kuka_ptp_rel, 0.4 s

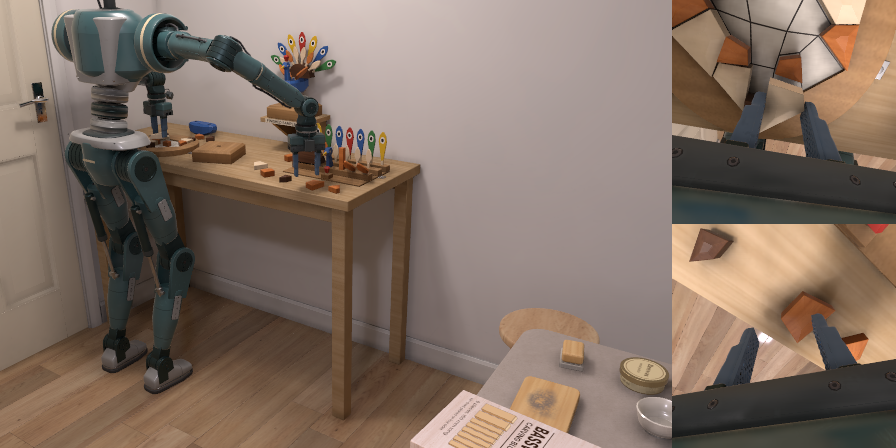R joints 85 106 -121 83 -83 56 104, 195 -656 53, -1 1 -100, 76 -64 -1, 56. L joints 55 32 -92 129 -126 93 98, 249 74 72, -1 0 -100, 0 -100 0, 37. Torso joints 480. Base. Camera -1414 -1844 643, 78 52 -36, 56 -83 0

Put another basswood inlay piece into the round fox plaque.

R: PTP_REL {A1 -0.11, A2 -12.58, A3 -9.17, A4 -25.51, A5 22.36, A6 -0.45, A7 -5.83}
L: PTP_REL {A1 -0.04, A2 0.05, A3 -0.28, A4 0.37, A5 -0.59, A6 -0.03, A7 0.91}
L: GRIP(34.4)
